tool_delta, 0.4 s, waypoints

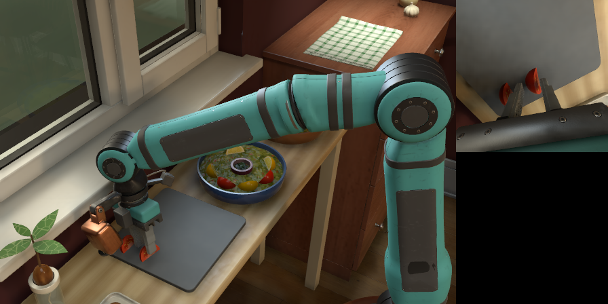R -179 851 809, 13 99 -12, 73 -17 -66, 31. Camera 885, 0 60 80, 100 0 0

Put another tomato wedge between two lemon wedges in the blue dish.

R500499506500500500496
